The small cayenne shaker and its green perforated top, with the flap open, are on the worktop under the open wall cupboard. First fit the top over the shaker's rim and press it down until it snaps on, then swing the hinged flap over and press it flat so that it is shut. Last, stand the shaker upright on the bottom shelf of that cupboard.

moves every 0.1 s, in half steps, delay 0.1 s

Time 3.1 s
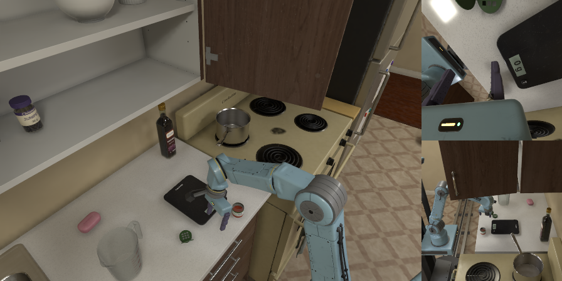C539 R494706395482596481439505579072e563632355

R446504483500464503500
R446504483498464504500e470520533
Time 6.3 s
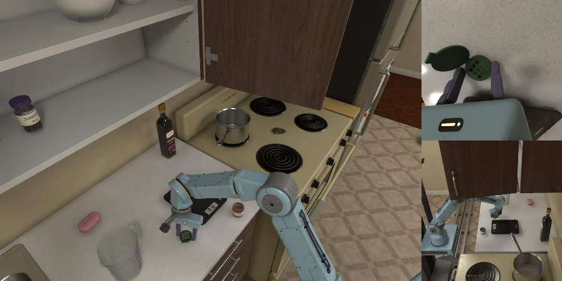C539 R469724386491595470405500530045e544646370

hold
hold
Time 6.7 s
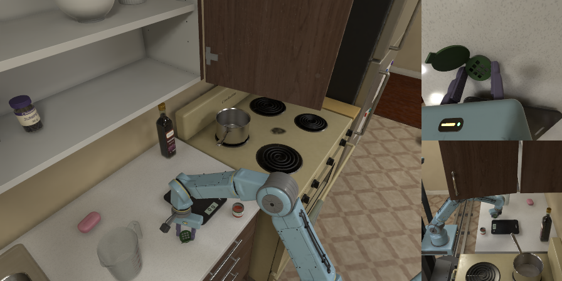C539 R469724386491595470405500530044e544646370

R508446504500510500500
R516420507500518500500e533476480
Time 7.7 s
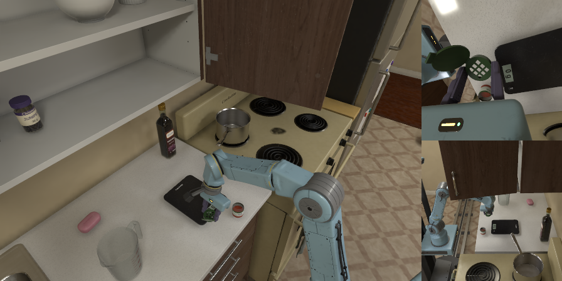C539 R498702398477595479432500573044e567631355

R582500536500536500500
R585500536500536500500
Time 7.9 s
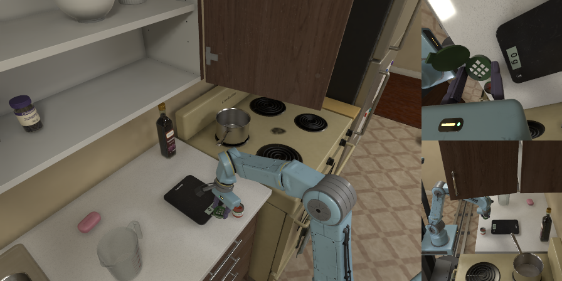C539 R507702402474595482443500582044e571630351

R588502536499534498500
R589506538499534498500
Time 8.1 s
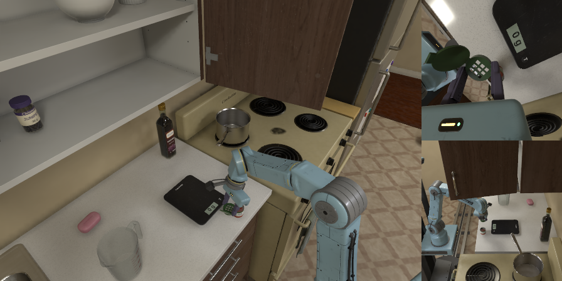C539 R514702404472595485451500587044e573629350

R585512536502534499500
R567518527502528499500
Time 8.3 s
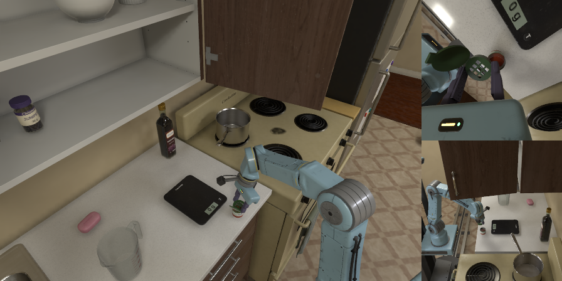C539 R526703409470595489466500594044e577628347

R548520520500520500500
R524512513500510500500
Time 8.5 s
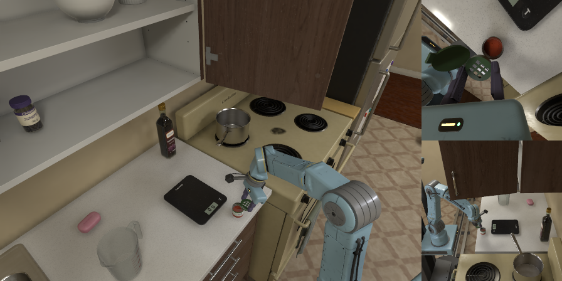C539 R530705411470595491472500596044e578628346

R508504504500504500500
hold
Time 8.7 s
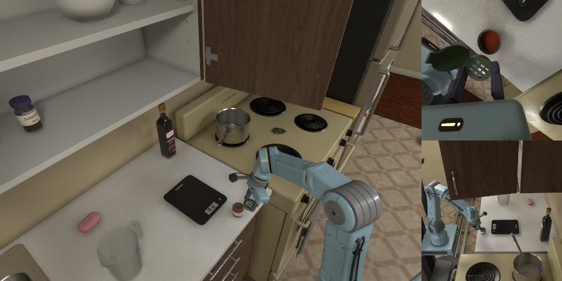C539 R532706412470595492474500597044e579628346

hold
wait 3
R484500506
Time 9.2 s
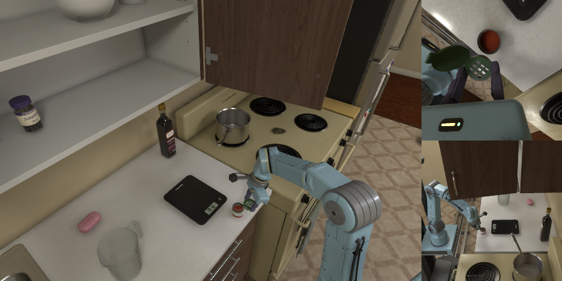C539 R532706412470595492475500597044e579628346

R466498510501500502500
R456498513
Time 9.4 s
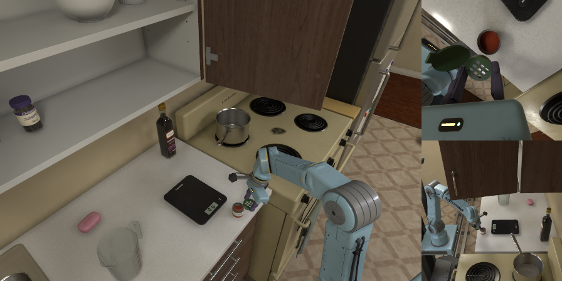C539 R530706413470595492475500597044e578628348

R458500512503500500500
R471506509
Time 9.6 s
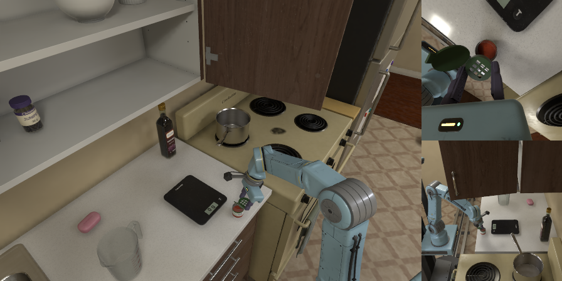C539 R525706414469595493475499597044e576629350

R487512503501500502500
R497512500
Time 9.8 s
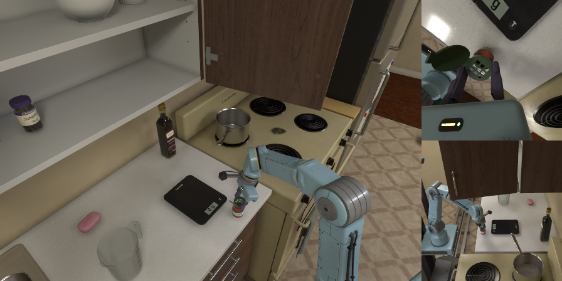C539 R523707415469595494475498597044e575629351

R500510500
R500510500
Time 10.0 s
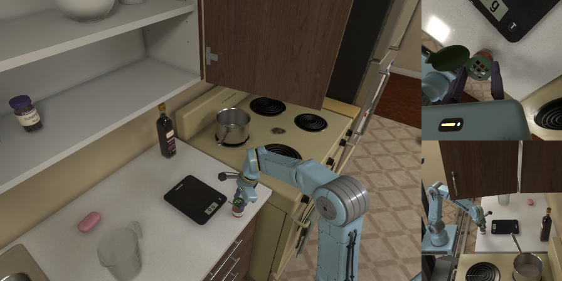C539 R522708415469595494475498597044e575629351

R500510500
R500510500
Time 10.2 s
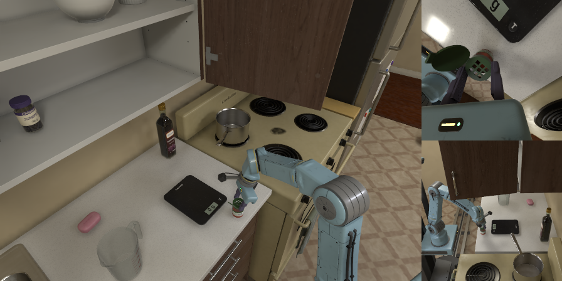C539 R522709415469595494475498597044e575629352

R500510500
R500514500
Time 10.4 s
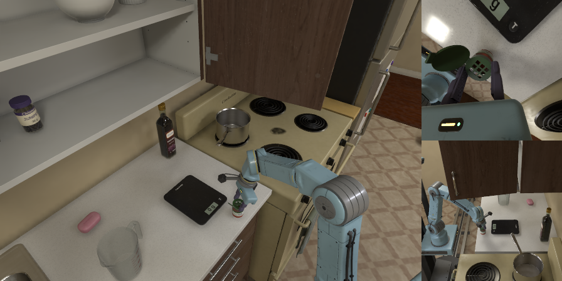C539 R522710415469595494475498597044e575629352

R500514500
R500514500
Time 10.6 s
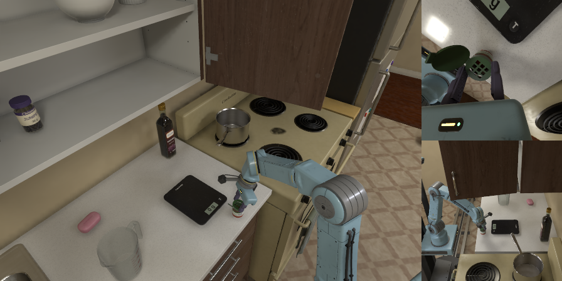C539 R522711415469595494475498597044e575630352

R500518500
hold
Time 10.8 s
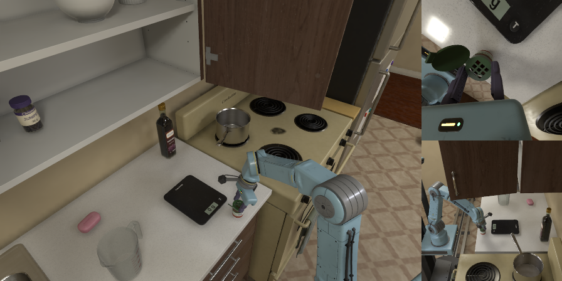C539 R522712415469595493475498597044e574630353

R500514500
R500506500
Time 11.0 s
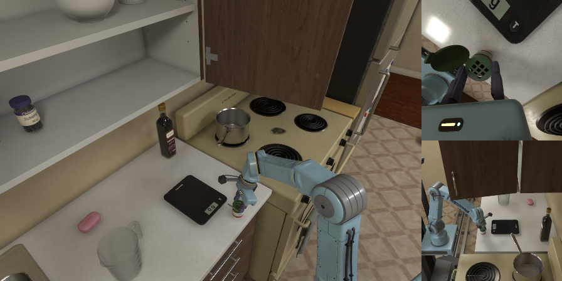C539 R522712415468595493475498597044e574630353

R500498500
R500494500
R500490500
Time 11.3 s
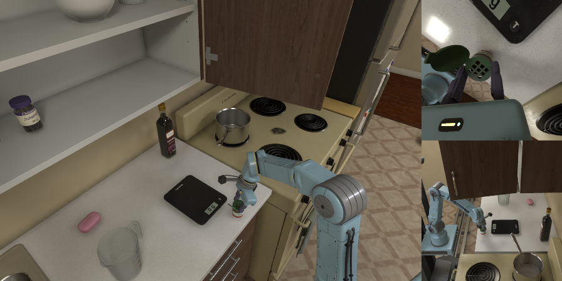C539 R522712415469595494475498597044e575630352

R500492500
hold
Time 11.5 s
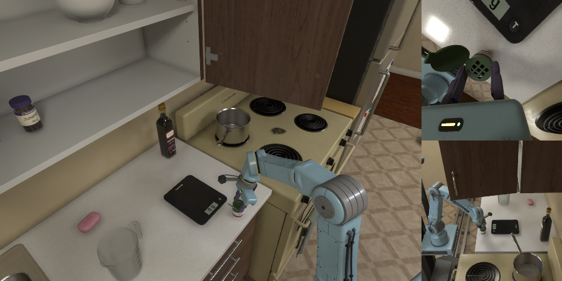C539 R522711415469595494475498597044e575629352

hold
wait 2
R500506500
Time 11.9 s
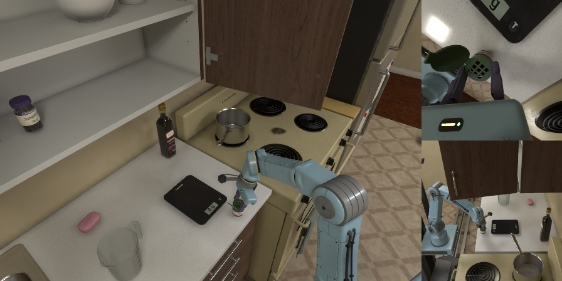C539 R522710415469595494475498597044e575629352

R500510500
hold
